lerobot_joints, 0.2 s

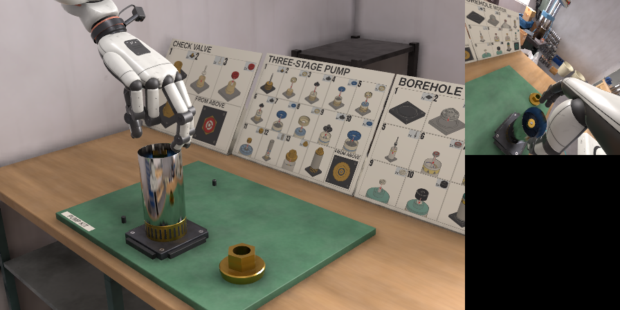R joints -29 15 92 -68 107 83, 565 131 240, 0 0 -100, 13 -99 0, 92, tips 21 10 176, 34 123 178, 9 124 178, -14 57 94, -30 56 85. Torso joints 484. Base. Camera -61 -712 594, 65 67 -36, 71 -71 -4
{"j1.pos": -29.1, "j2.pos": 14.9, "j3.pos": 92.4, "j4.pos": -68.0, "j5.pos": 107.2, "j6.pos": 83.3, "grip.pos": 68, "thumb_x.pos": 20.8, "thumb_y.pos": 9.9, "thumb_z.pos": 176.4, "index_x.pos": 34.0, "index_y.pos": 123.2, "index_z.pos": 178.3, "middle_x.pos": 9.2, "middle_y.pos": 123.6, "middle_z.pos": 178.1, "ring_x.pos": -13.9, "ring_y.pos": 57.3, "ring_z.pos": 93.9, "little_x.pos": -30.0, "little_y.pos": 55.6, "little_z.pos": 84.8, "t1.pos": 484.3, "forward.pos": 0.0, "left.pos": 0.0, "turn_left.pos": 0.0}

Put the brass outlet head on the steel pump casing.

{"j1.pos": -28.5, "j2.pos": 14.1, "j3.pos": 93.3, "j4.pos": -67.8, "j5.pos": 106.0, "j6.pos": 82.8, "grip.pos": 66, "thumb_x.pos": 20.9, "thumb_y.pos": 12.8, "thumb_z.pos": 176.4, "index_x.pos": 34.0, "index_y.pos": 121.3, "index_z.pos": 178.3, "middle_x.pos": 9.1, "middle_y.pos": 121.2, "middle_z.pos": 178.1, "ring_x.pos": -13.9, "ring_y.pos": 57.3, "ring_z.pos": 94.0, "little_x.pos": -29.6, "little_y.pos": 55.7, "little_z.pos": 84.9, "t1.pos": 484.4, "forward.pos": 0.1, "left.pos": 0.0, "turn_left.pos": 0.0}
